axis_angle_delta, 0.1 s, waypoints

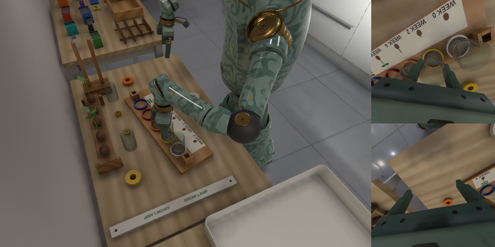R 402 -143 141, 14 2 -99, -8 100 1, 110. L 430 304 77, 0 0 -100, 21 98 0, 51. Base. Camera 422 918 821, -7 -65 -76, -99 12 -1

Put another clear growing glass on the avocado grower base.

right position: 0.0 0.0 -0.1; rotation: -0.66 -0.75 0.03 0.5
left position: 0.0 0.0 0.0; rotation: -0.36 0.66 0.66 0.6; gripper: 6.2
base: 0.0 0.0 0.0
